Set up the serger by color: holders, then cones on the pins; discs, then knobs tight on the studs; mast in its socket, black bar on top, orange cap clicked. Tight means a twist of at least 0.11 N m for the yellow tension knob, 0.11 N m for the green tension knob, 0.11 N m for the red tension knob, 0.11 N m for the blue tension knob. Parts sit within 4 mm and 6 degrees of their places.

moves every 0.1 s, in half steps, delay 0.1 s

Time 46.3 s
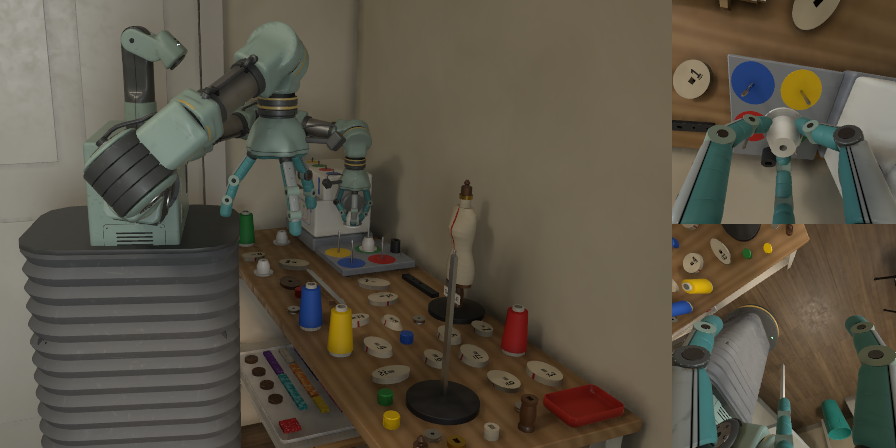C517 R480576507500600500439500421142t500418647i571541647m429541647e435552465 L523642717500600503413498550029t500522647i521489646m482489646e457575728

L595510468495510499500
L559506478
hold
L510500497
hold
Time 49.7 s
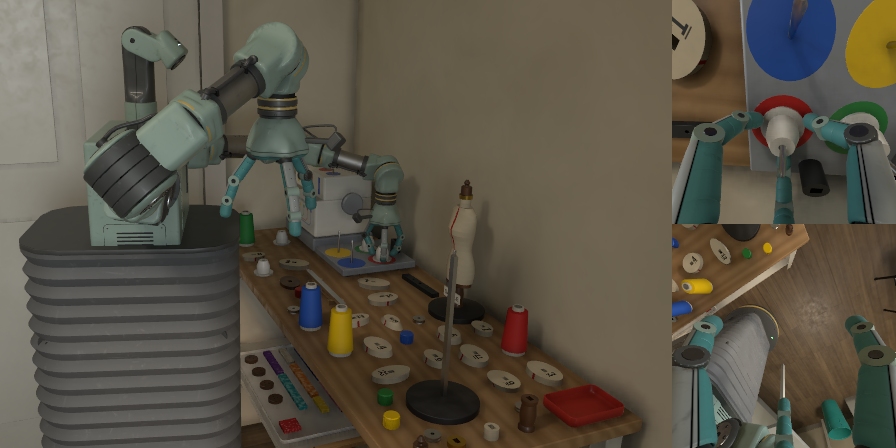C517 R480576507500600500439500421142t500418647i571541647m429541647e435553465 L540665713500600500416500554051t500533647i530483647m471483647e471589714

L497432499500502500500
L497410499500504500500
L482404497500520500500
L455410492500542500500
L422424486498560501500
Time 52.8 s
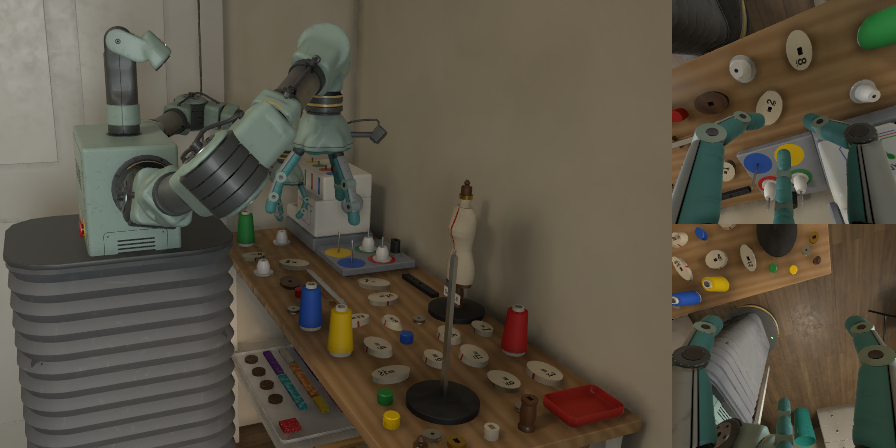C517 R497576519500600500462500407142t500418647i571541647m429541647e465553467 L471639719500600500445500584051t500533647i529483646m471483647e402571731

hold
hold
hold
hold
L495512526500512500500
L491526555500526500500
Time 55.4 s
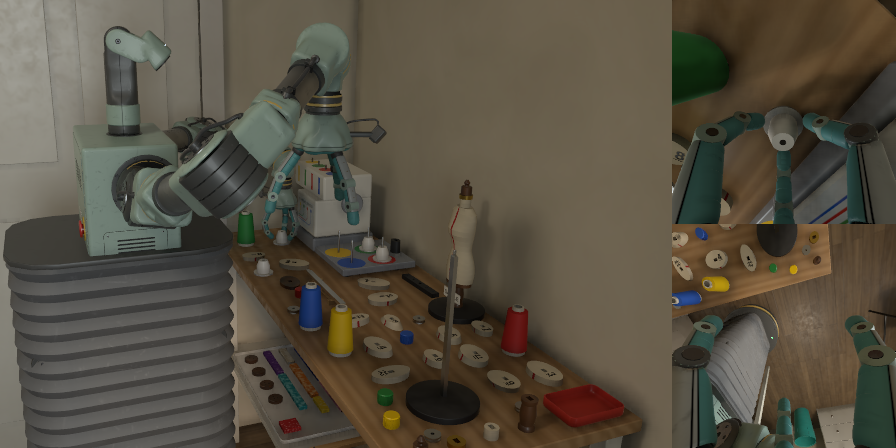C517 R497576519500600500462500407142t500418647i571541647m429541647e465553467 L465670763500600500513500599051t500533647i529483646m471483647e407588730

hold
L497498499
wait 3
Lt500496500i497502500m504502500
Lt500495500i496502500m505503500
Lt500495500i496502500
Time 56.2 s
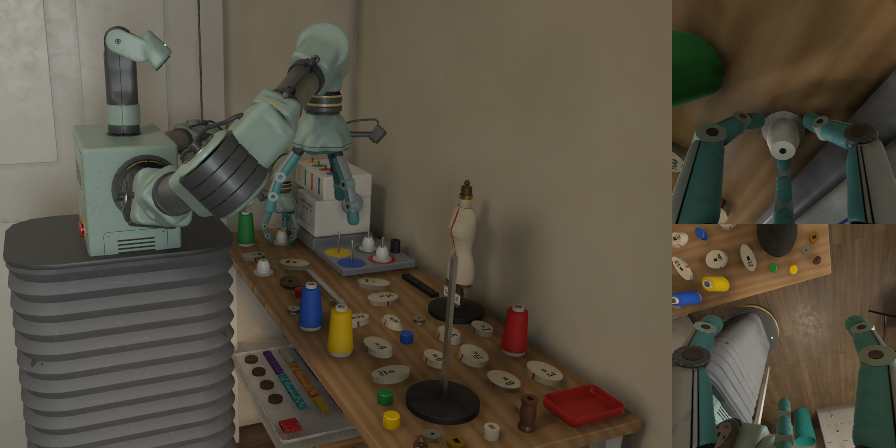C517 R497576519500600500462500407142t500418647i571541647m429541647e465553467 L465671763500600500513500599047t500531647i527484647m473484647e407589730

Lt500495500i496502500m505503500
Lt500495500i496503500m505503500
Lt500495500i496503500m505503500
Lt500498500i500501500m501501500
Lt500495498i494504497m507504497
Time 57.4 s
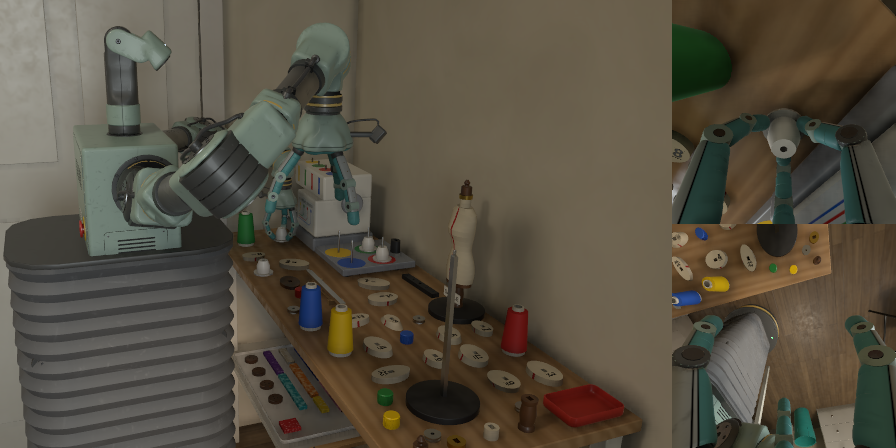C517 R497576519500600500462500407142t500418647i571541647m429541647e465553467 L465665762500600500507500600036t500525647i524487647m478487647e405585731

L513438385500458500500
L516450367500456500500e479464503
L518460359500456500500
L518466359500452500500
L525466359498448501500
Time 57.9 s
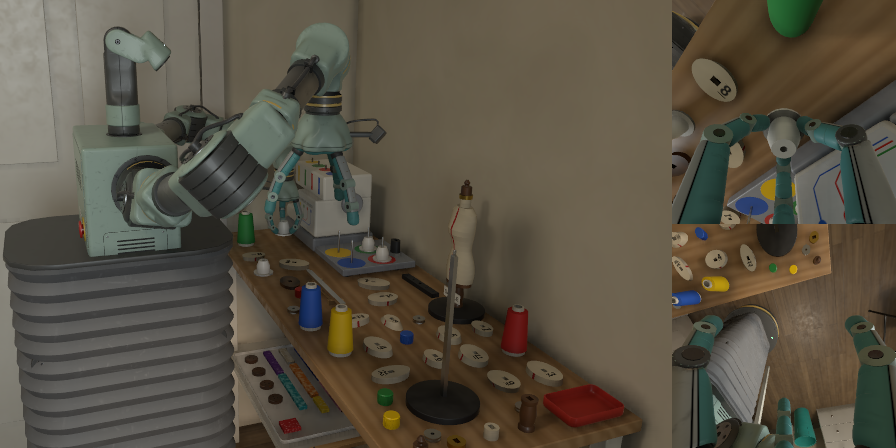C517 R497576519500600500462500407142t500418647i571541647m429541647e465553467 L468656738500600500478500598036t500525647i524487647m478487647e400578732

L538464365500440500500
L563462383500432500500
L586460406500426500500
L610462446498424501500
L626466480497426499500
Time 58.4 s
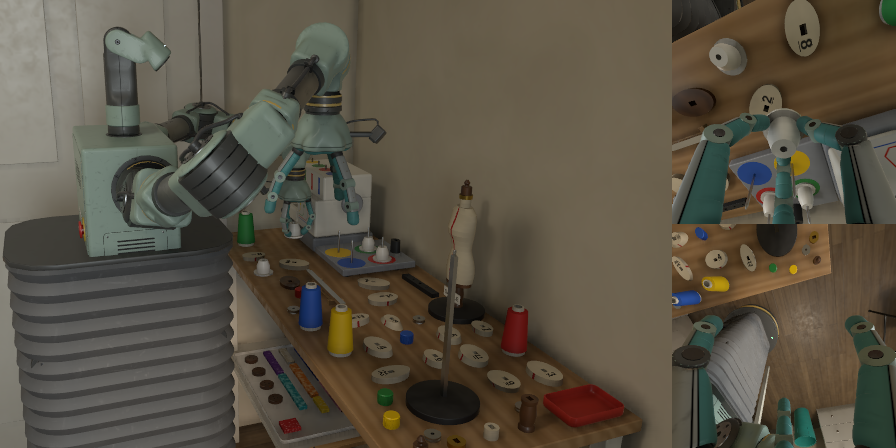C517 R497576519500600500462500407142t500418647i571541647m429541647e465553467 L481649716500600501439499579036t500525647i524487647m478487647e413576728

L631470517497434499500
L627474540499442498500
L610478551502454499500
L587484548502464499500
L555490533502478499500
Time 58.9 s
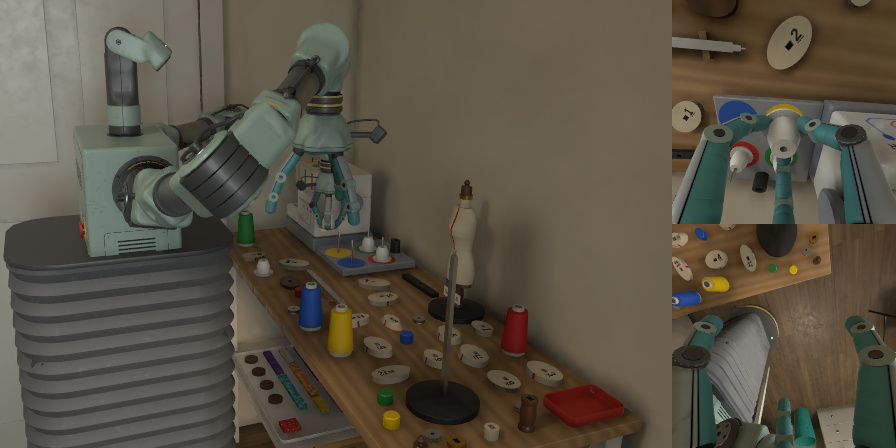C517 R497576519500600500462500407142t500418647i571541647m429541647e465553467 L504644722499600499414500551036t500525647i524487647m478487647e434577716

L527494519
hold
L499496503501498497500
hold
hold
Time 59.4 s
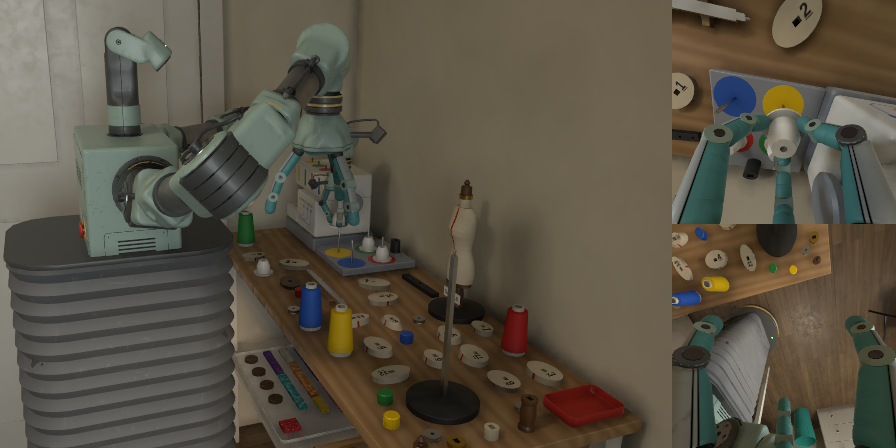C517 R497576519500600500462500407142t500418647i571541647m429541647e465553467 L508644725500600500411500546036t500525647i524487647m478487647e438577713

hold
L501510502
L504524502
L504542500
L502554499
L498564501
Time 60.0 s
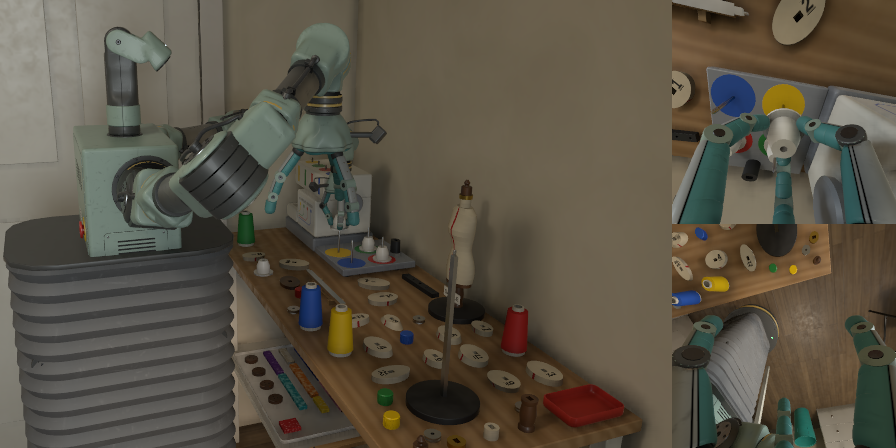C517 R497576519500600500462500407142t500418647i571541647m429541647e465553467 L509648725500600500411500546036t500525647i524487647m478487647e440581712

L497566502500500500500
L498566501
L498562501
L498550501
L498538501
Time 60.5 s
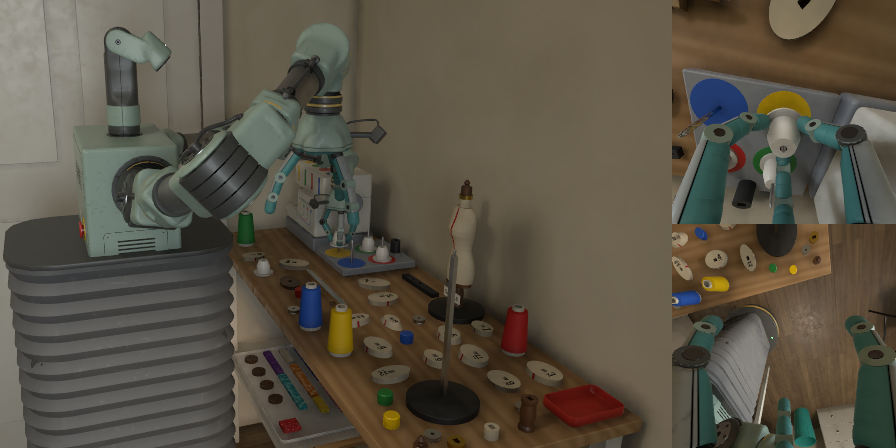C517 R497576519500600500462500407142t500418647i571541647m429541647e465553467 L509661725500600500411500546036t500525647i525487647m479487647e441588711

hold
L498510501
hold
hold
L497498499
hold
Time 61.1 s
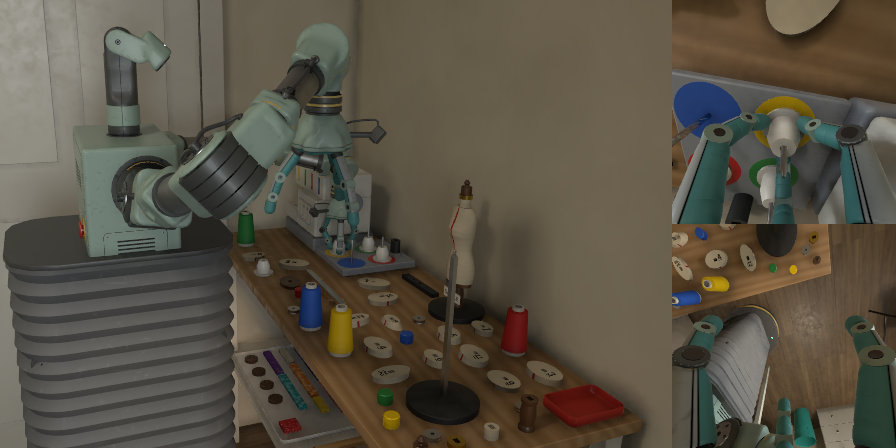C517 R497576519500600500462500407142t500418647i571541647m429541647e465553467 L509664725500600500411500546036t500525647i525488647m479487647e442590710

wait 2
Lt500486494
Lt500490495i485507493m513508493
Lt500499498i494502497m503503497
Lt500506500i502497499m495498499
Lt500507501i504496500m493496500
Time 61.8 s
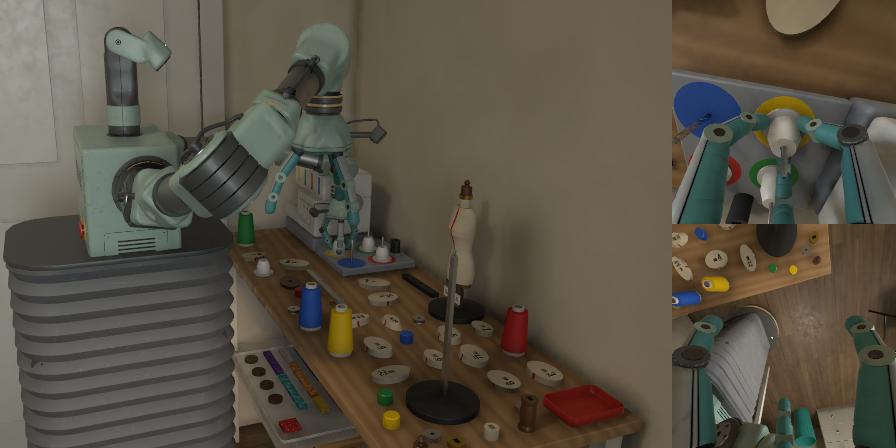C517 R497576519500600500462500407142t500418647i571541647m429541647e465553467 L509665724500600500411500546037t500526646i524488646m478487646e441590710

Lt500507501i505495501m492495501
Lt500503500m496497500
Li501499500m499499500
L496496500
L497474502
L497446502
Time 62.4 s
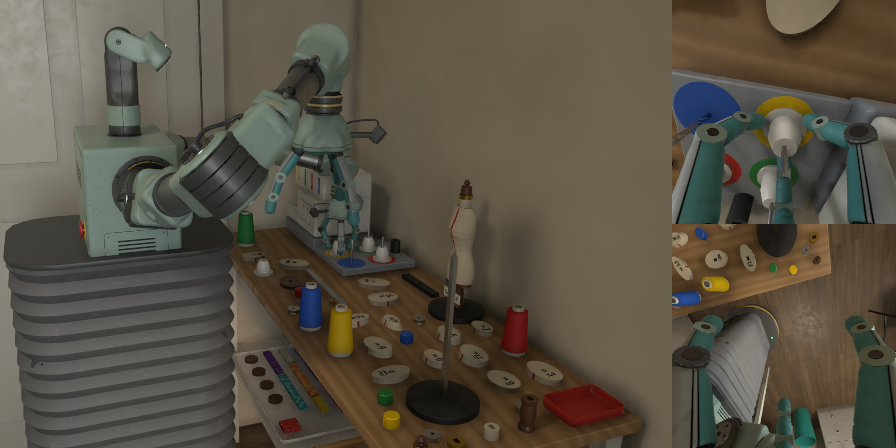C517 R497576519500600500462500407142t500418647i571541647m429541647e465553467 L509664725500600500411500546050t500533646i528483647m471483647e441590711

L496414498500506500500
L494398490500512500500
L482420459500528500500
L469460425500544500500
L439502406500558500500
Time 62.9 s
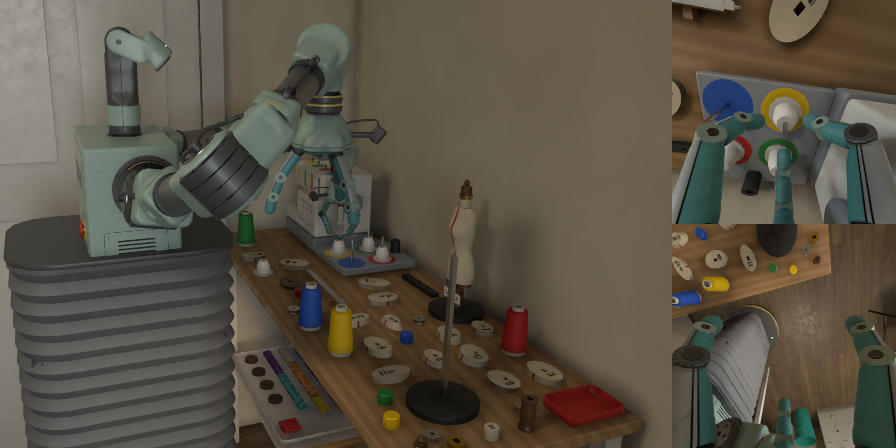C517 R497576519500600500462500407142t500418647i571541647m429541647e465553467 L508650722500600500415500553050t500533646i528483647m471483647e438580714

L411524406500564500500
L385530425500558500500
L369530437498552501500
L361528448498544501500
L360526453498540501500
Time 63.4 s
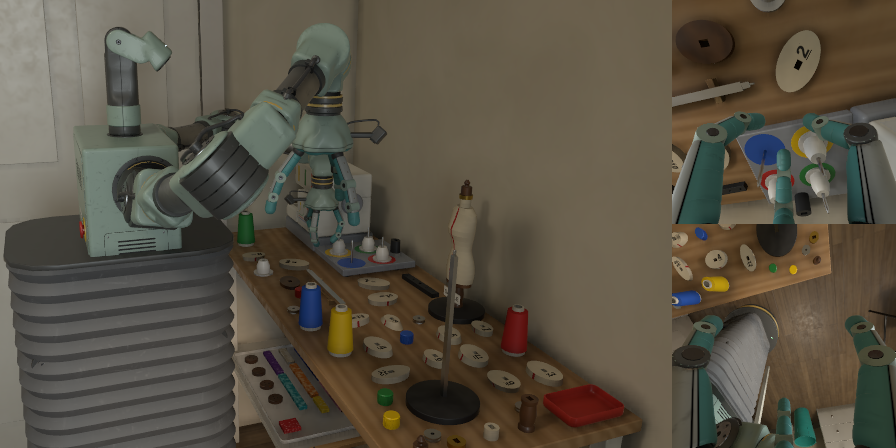C517 R497576519500600500462500407142t500418647i571541647m429541647e465553467 L491654706500600501441500581050t500533646i528483647m471483647e421580724

L358524457498536501500
L358522462498536501500
L370520466498534501500
L389516474498532501500
L423510481498522501500
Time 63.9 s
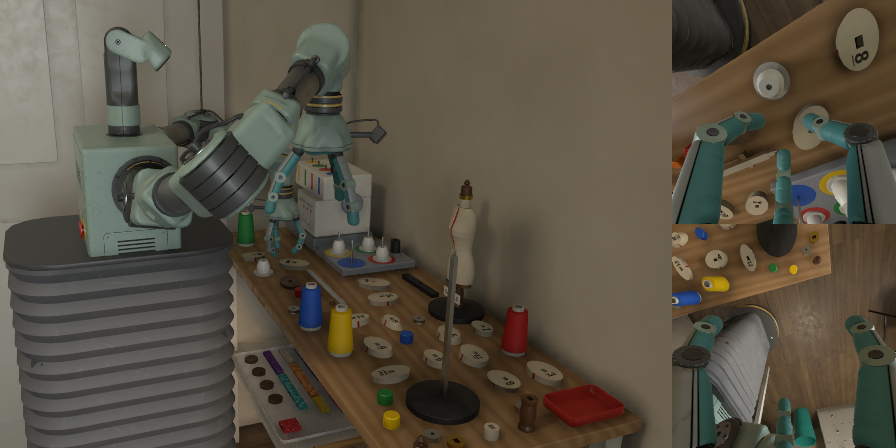C517 R497576519500600500462500407142t500418647i571541647m429541647e465553467 L464659698501600500462500593050t500533646i528483647m471483647e403582731

hold
hold
L495500499500502500500
hold
hold
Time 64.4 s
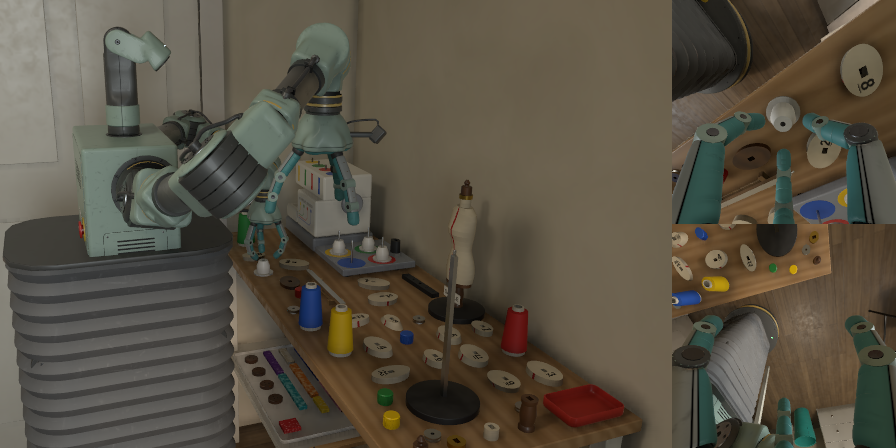C517 R497576519500600500462500407142t500418647i571541647m429541647e465553467 L457660697500600500470500595050t500533646i528483647m471483647e399583732

L493522500e506504499
L490544499
L490562499
L493560500
L497542499
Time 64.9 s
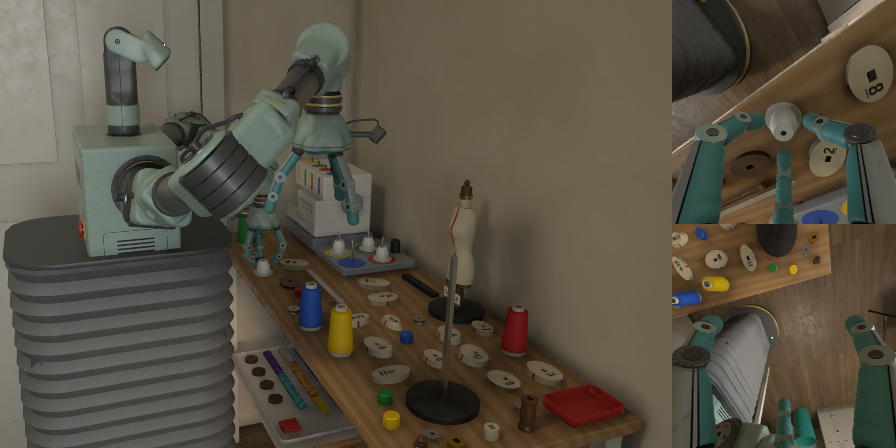C517 R497576519500600500462500407142t500418647i571541647m429541647e465553467 L456667697500600500470500595050t500533646i528483647m471483647e400586732

hold
hold
hold
hold
Lt500496500i496502500m503502500
Lt500495500i496503500m504503500
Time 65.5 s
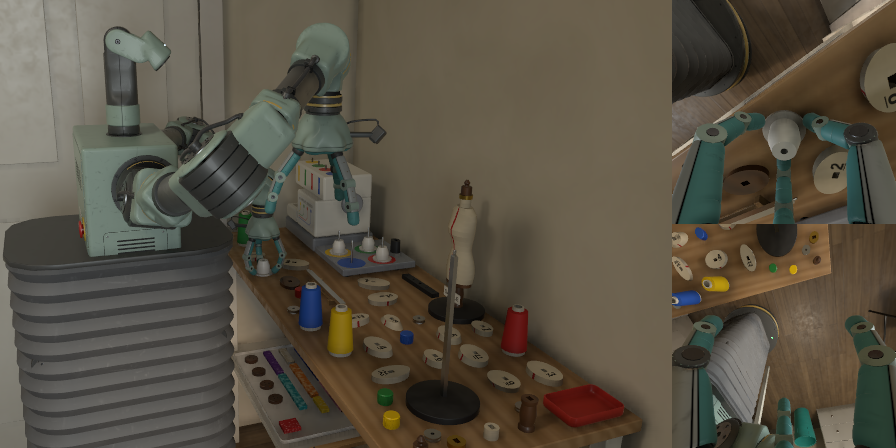C517 R497576519500600500462500407142t500418647i571541647m429541647e465553467 L456671696500600500470500595050t500533646i528483647m472483647e400587732

Lt500495500i496503500m504503500
Lt500495500i496503500m504502500
Lt500495500i496502500m504502500
Lt500495500i496502500m504502500
Lt500499500i499500500m501500500
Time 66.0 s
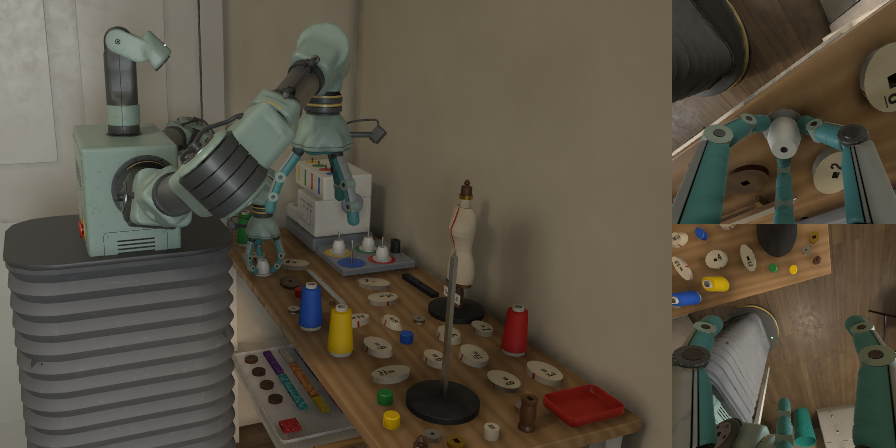C517 R497576519500600500462500407142t500418647i571541647m429541647e465553467 L456671696500600500470500595037t500525647i523487647m476486647e400587732

Lt500495498i493504497m507504497
Lt500490496i487508494m513508494
Lt500487494i482510491m518510491
L498492501
L503468501
L513440502
L545420505
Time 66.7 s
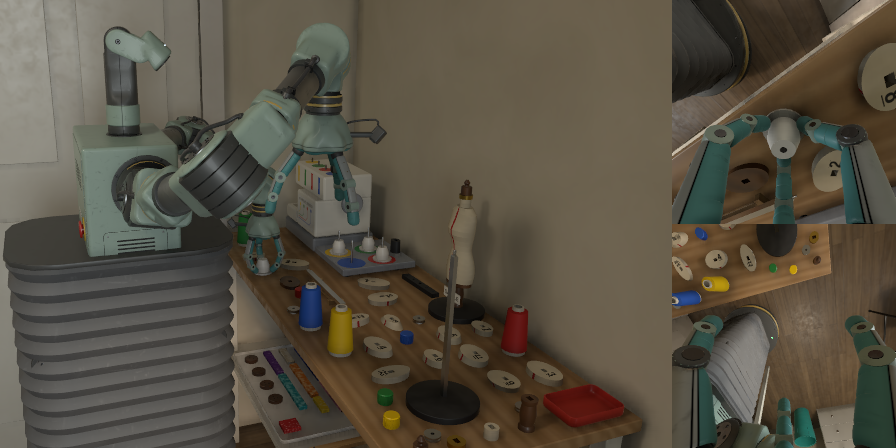C517 R497576519500600500462500407142t500418647i571541647m429541647e465553467 L457668697501600500470500595036t500525646i523487647m476486647e400586732

L580416508
L614422511
L631432512
L639440514e613466455
L641444513
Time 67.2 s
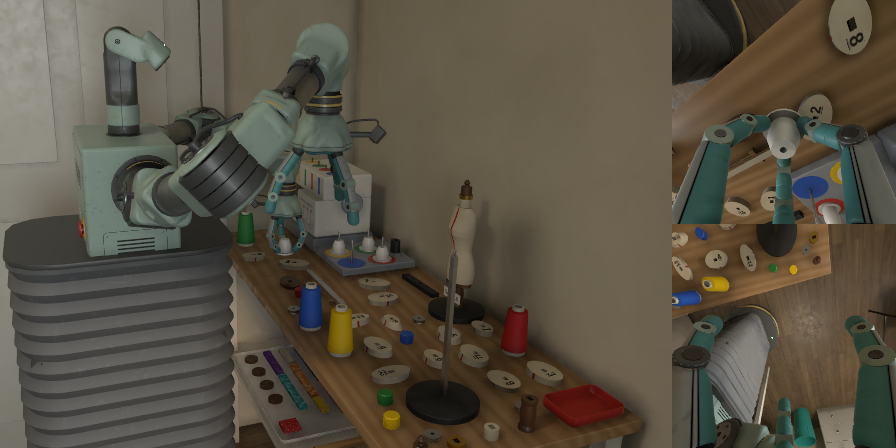C517 R497576519500600500462500407142t500418647i571541647m429541647e465553467 L477654699500600500470500595036t500525646i523487647m476486647e414579728

L642444515
L641446513
L642448515
L639454514
L622474513
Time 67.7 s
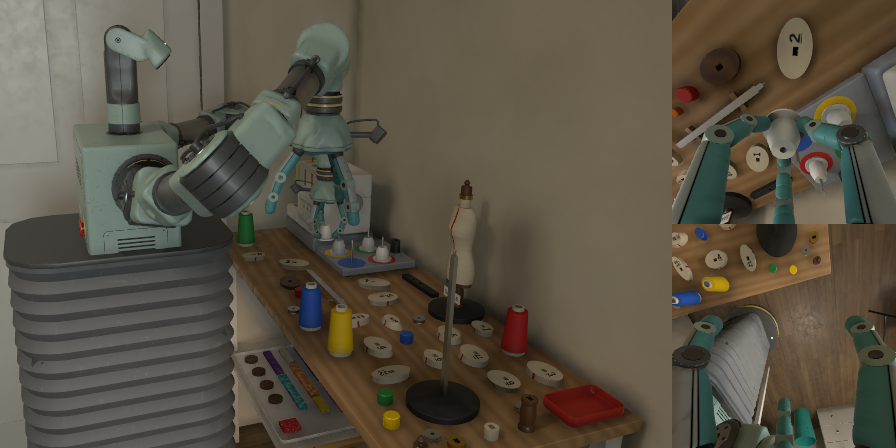C517 R497576519500600500462500407142t500418647i571541647m429541647e465552467 L504644702500600500470500595036t500525646i523487647m476486647e436574715

L598494511
L561506508
hold
hold
hold
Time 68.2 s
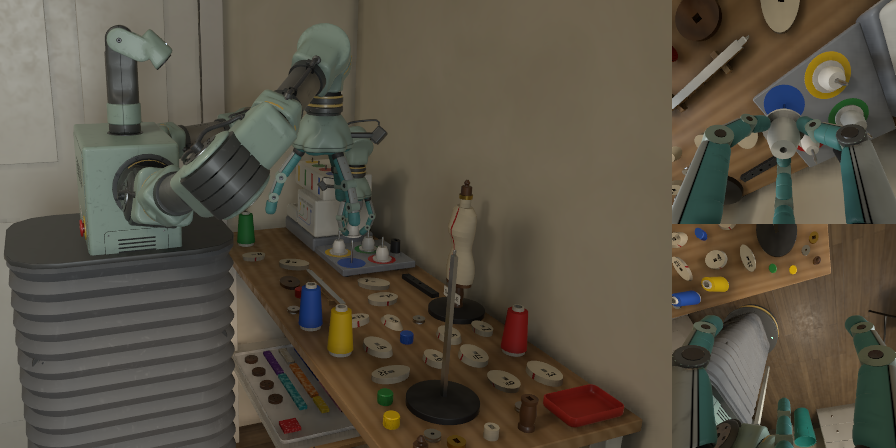C517 R497577519500600500462500407142t500418647i571541647m429541647e465552467 L518644703500600500470500595036t500525646i523487647m476486647e447575705

hold
hold
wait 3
L494498501
hold
hold
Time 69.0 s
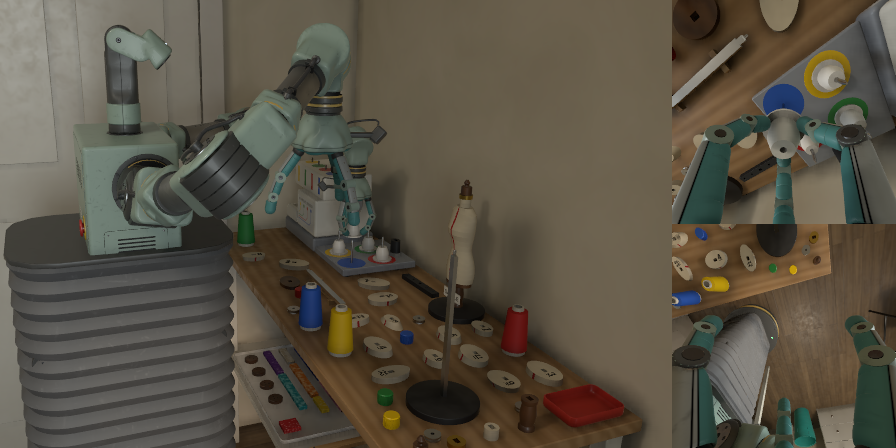C517 R497576519500600500462500407142t500418647i571541647m429541647e465553467 L518644703500600500470500595036t500525646i523487647m476486647e447575705

hold
L498510501
L497524499
L497544499
L496554500
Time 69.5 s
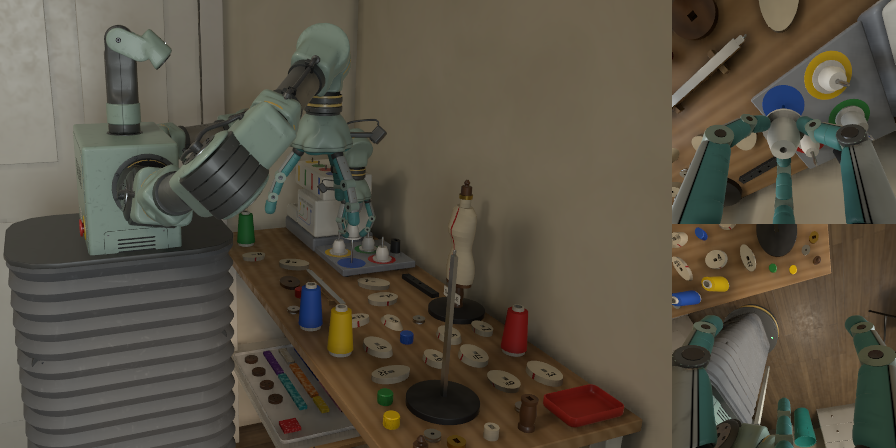C517 R497576519500600500462500407142t500418647i571541647m429541647e465553467 L517647703500600500470500595036t500525646i523487647m476486647e447577705

L497562502
L496566500
L497564502
L496560500
L497550502
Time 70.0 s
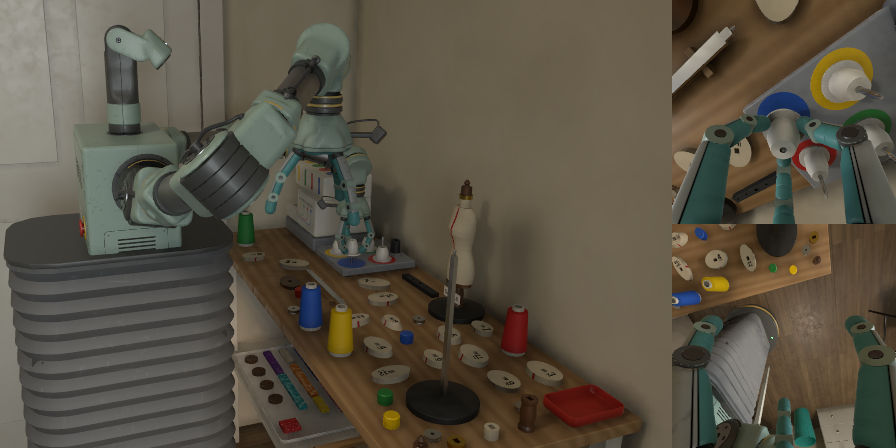C517 R497576519500600500462500407142t500418647i571541647m429541647e465553467 L517660703500600500470500595036t500525646i523486647m476486647e448585704

L496536500
L496522500
hold
hold
hold
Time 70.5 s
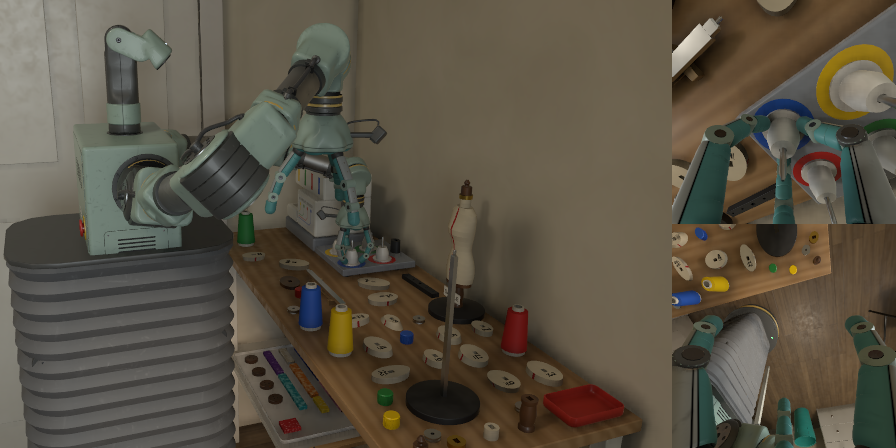C517 R497576519500600500462500407142t500418647i571541647m429541647e465552467 L517665703500600500470500595036t500525646i523486647m476486647e448588704

Lm518510492
Lt500492497i488507494m513507494
Lt500501499i498502498m503502498
Lt500508500i505498499m496498499
Lt500509501i506497500m495497500
Lt500507501i507496500m494497500
Li503498500m497498500
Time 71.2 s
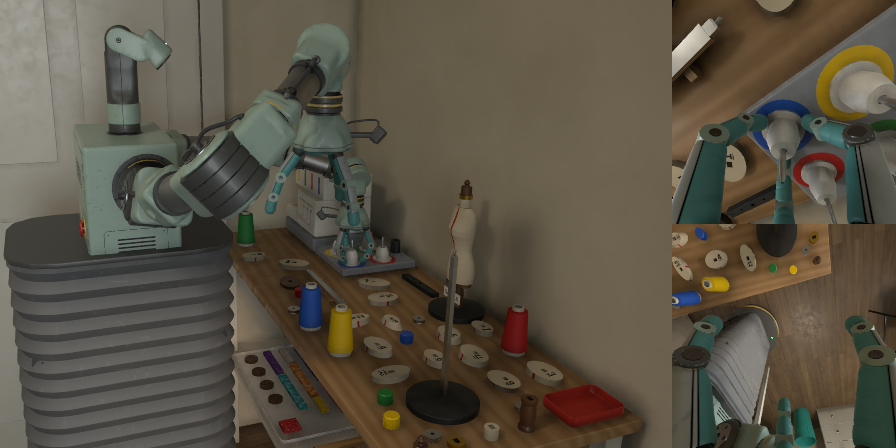C517 R497576519500600500462500407142t500418647i571541647m429541647e465552467 L517665703500600500470500595049t500533647i528484646m472484646e448588704

hold
L498492501
L498466501
L497436499500502500500
L495404491500504500500
L491392477500508500500
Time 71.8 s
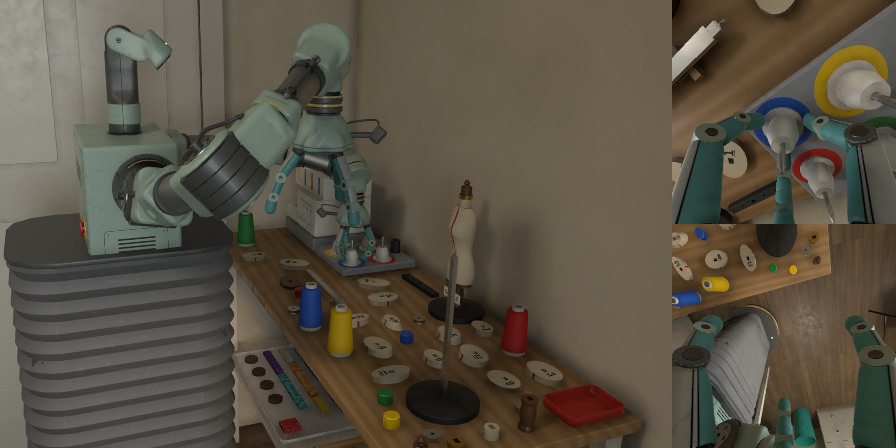C517 R497576519500600500462500407142t500418647i571541647m429541647e465552467 L517660703500600500470500595051t500533647i529483646m471483646e448584704

L478406441500514500500
L467432403500516500500
L461462372500518500500
L457480358498518501500
L454490353498520501500
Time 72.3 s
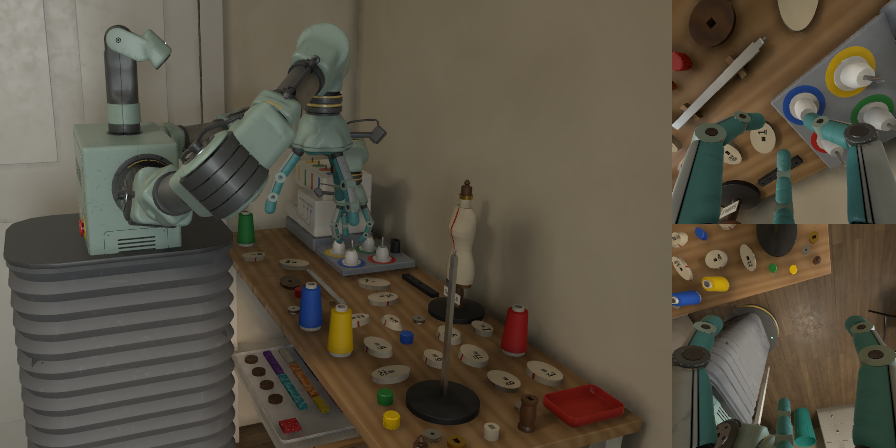C517 R497576519500600500462500407142t500418647i571541647m429541647e465553467 L513645689501600501479500598051t500533647i529483646m471483646e446574706

L453494351498520501500
L453494351500520500500
L454494350500520500500
L454492350500520500500
L454494350498520501500
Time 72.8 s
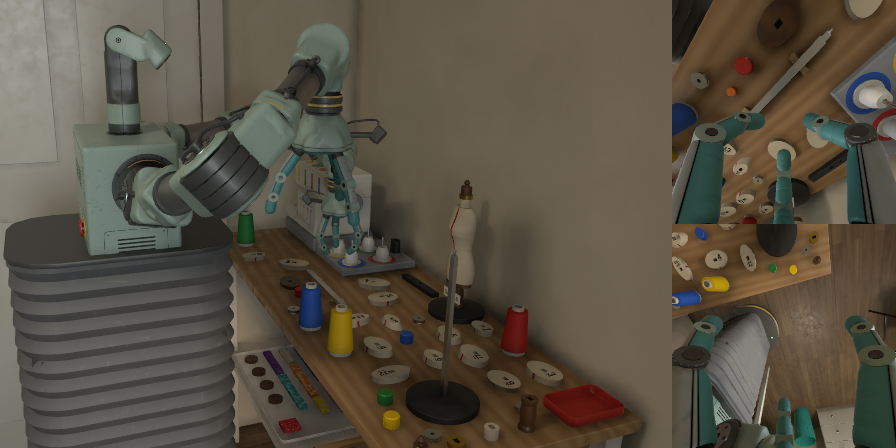C517 R497576519500600500462500407142t500418647i571541647m429541647e465552467 L505645660500600501492499600051t500533647i529483646m471483646e450573701

L453494351498520501500
L454494353498520501500
L454494353498520501500
L455494355500520500500
L458496369500518500500
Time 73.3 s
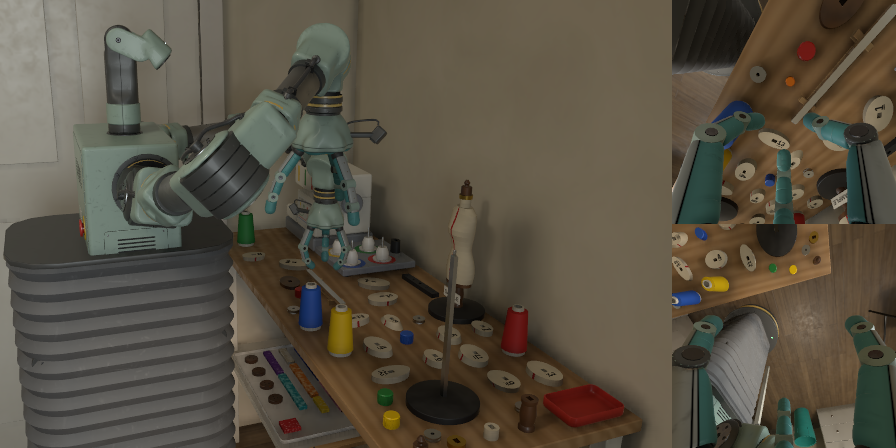C517 R497576519500600500462500407142t500418647i571541647m429541647e465552467 L497644631500600500505500600051t500533647i529483646m471483646e460573687

L465496391500514500500
L476496428
hold
L493496488497502499500
hold
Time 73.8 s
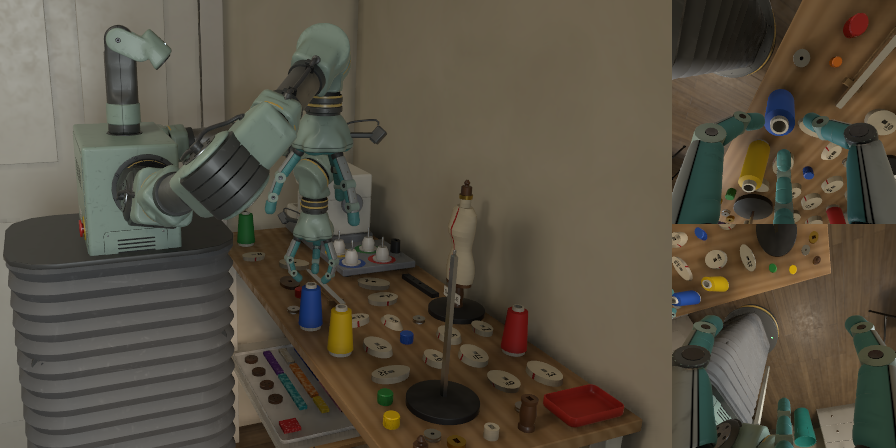C517 R497576518500600500462500407142t500418647i571541647m429541647e465552467 L492643614500600501513499599051t500533647i529483646m471483646e465574677

L498498501
hold
hold
hold
hold
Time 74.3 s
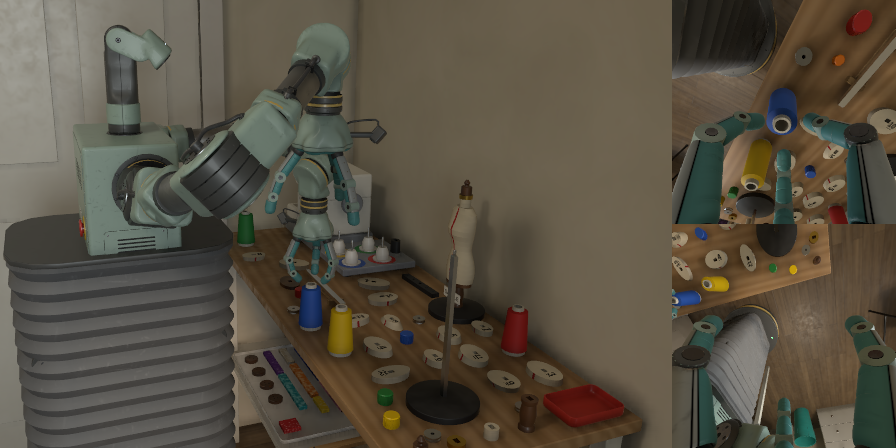C517 R497576519500600500462500407142t500418647i571541647m429541647e465552467 L492644613500600500513500599051t500533647i529483646m471483646e465574678

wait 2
L496516500t500505500i504498500m496498500
L495534499e502518496
L493552500
L495558499t500501500
L496552500
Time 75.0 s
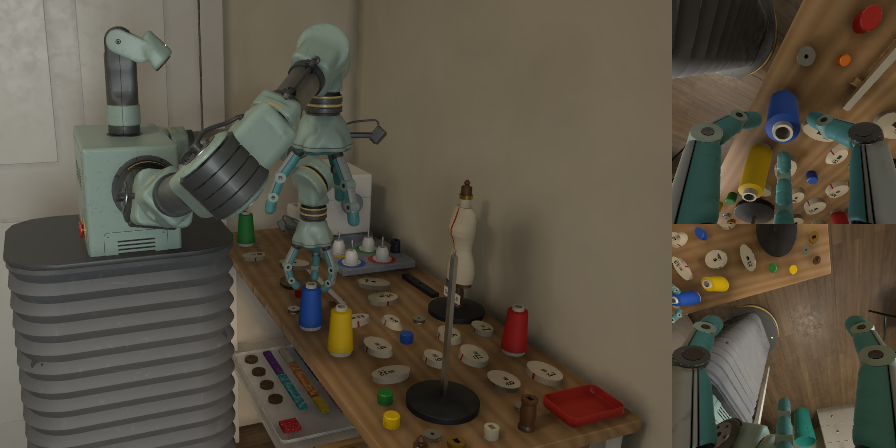C517 R497577519500600500462500407142t500418647i571541647m429541647e465553467 L492650613500600500513500599060t500538647i532481646m467481646e465577677

L497544499
L497528502
hold
hold
hold
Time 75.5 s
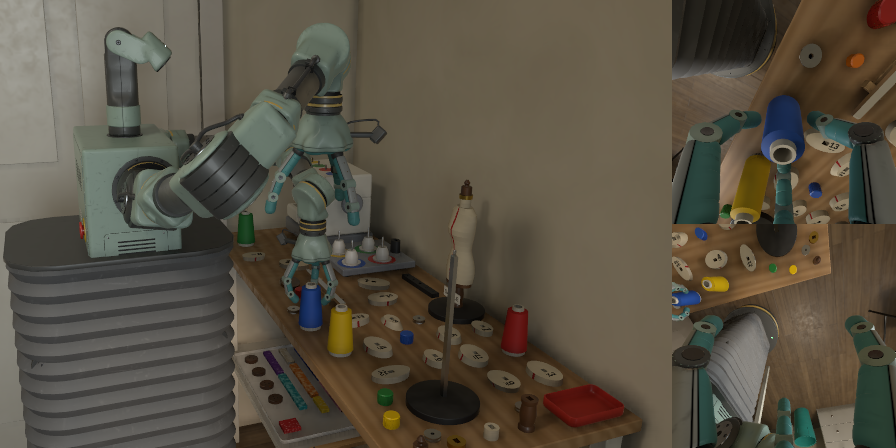C517 R497576519500600500462500407142t500418647i571541647m429541647e465552467 L492656613500600500513500599060t500538647i533481646m467481646e465581677

hold
L497498499t500495500i496502500m504502500
hold
Lt500495500m504502500
Lt500495500i496502500m504502500
Lt500495500i496502500m504502500
Lt500495500m504502500
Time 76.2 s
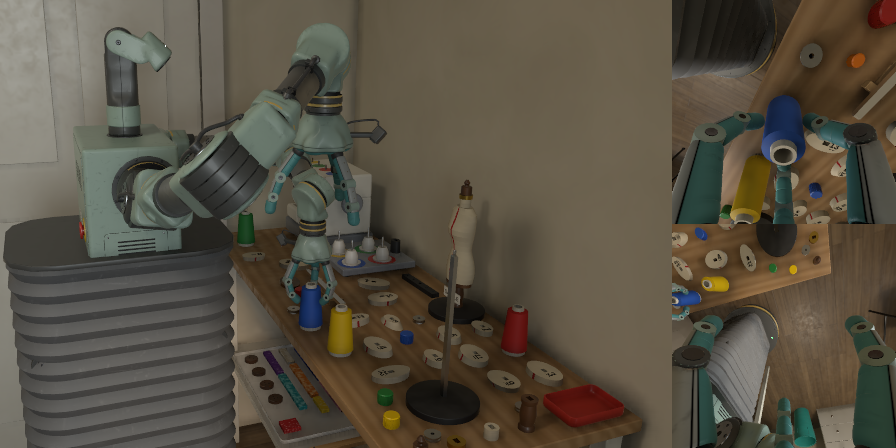C517 R497576519500600500462500407142t500418647i571541647m429541647e465552467 L492656613500600500513500599048t500531647i528484646m472484646e465582677

Lt500495500i497502500m504502500
Lt500500499i501500500m504502500
Lt500496499i496503499m504502499
Lt500490497i488507496m510507496
Lt500484494i481511492m516510492
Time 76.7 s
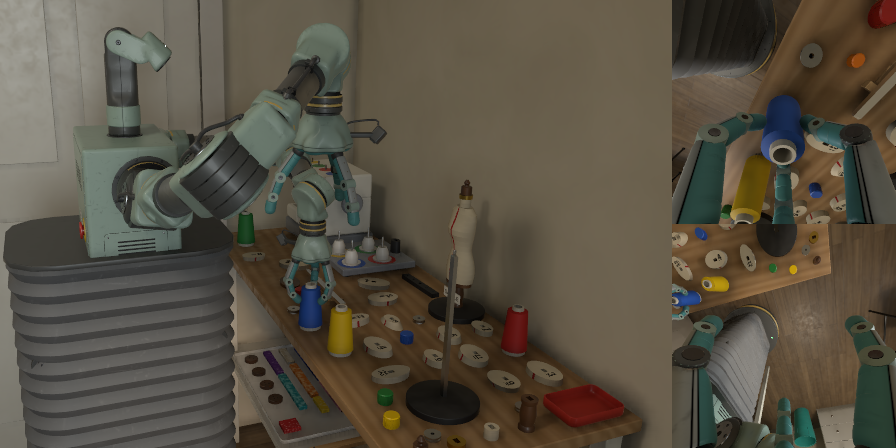C517 R497576519500600500462500407142t500418647i571541647m429541647e465552467 L492656613500600500513500599041t500528647i526485646m476485646e465582677

Lt500484493i481511491m518511491
L498482501t500485494
L499456503i482512491
L503432521
L512422556
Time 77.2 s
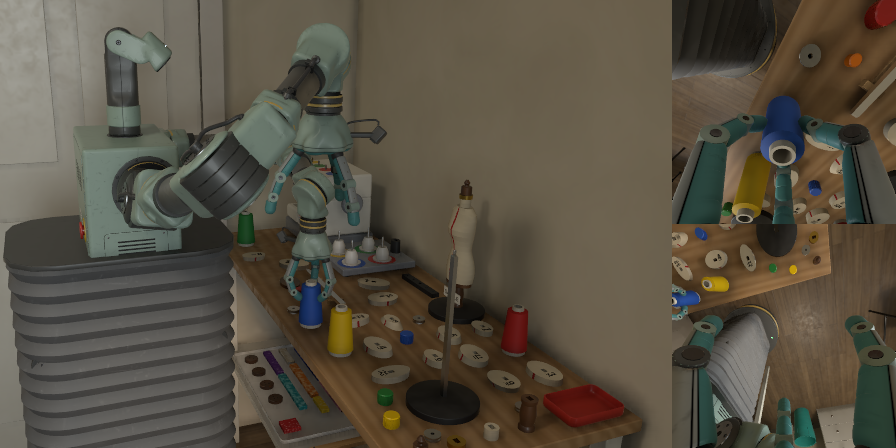C517 R497576519500600500462500407142t500418647i571541647m429541647e465552467 L492652613500600500513500599040t500527646i525485646m476486646e465579677

L522428592
L532442619
L535456633
L536466637
L537472639
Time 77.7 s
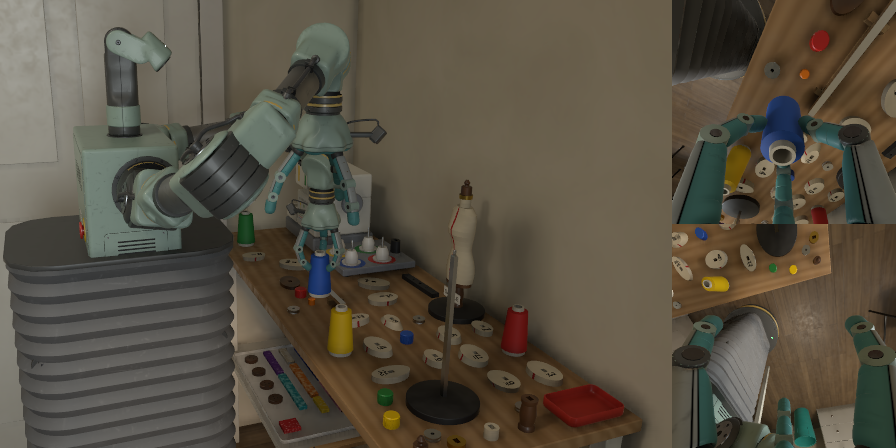C517 R497576519500600500462500407142t500418647i571541647m429541647e465552467 L498641634500600499513501599040t500527646i525485646m476486646e457570691

L537472639
L537472639
L537472639
L537474639
L537474639
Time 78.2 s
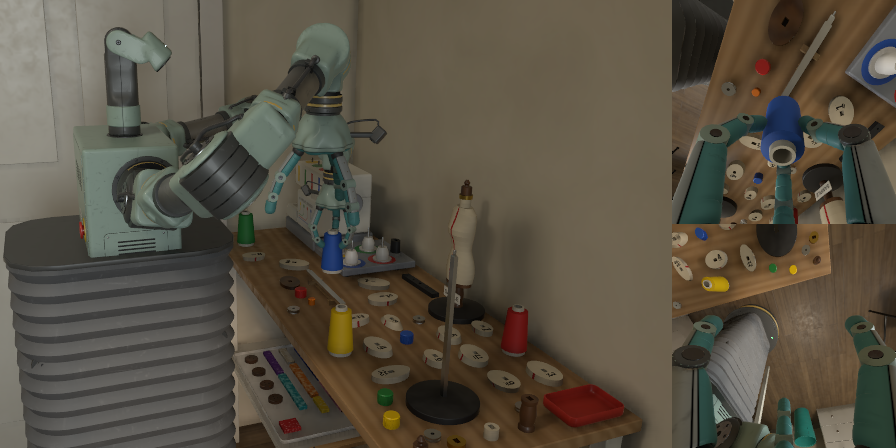C517 R497576519500600500462500407142t500418647i571541647m429541647e465553467 L505636661500600499513501599040t500527646i525485646m476486646e448567702

L537474639
L537472639
L537472639
L537472639
L533474629
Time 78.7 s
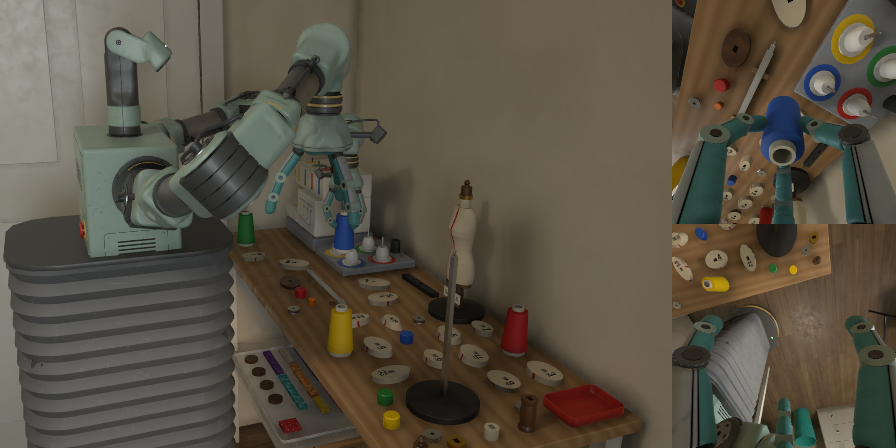C517 R497576519500600500462500407142t500418647i571541647m429541647e465553467 L513632687500600499513501599040t500527646i525485646m476486646e445565705

L530478612
L521482581i483513491m518510492
L510488548
hold
L498496508
